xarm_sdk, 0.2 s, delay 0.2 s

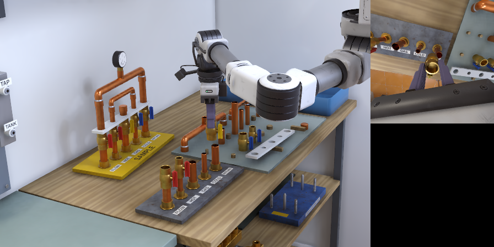R 622 130 168, 0 -1 -100, 43 -91 1, 28. Base. Camera -157 1541 756, 49 -80 -34, -86 -51 -4
arm.set_servo_cartesian([621.6, 129.9, 167.7, 179.5, 0.1, 25.2])
arm.set_gripper_position(217)
base.move(0.0, 0.0, 0.0)

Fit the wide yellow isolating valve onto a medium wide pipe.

arm.set_servo_cartesian([623.2, 220.4, 169.4, 179.9, -0.2, 25.2])
arm.set_gripper_position(2)
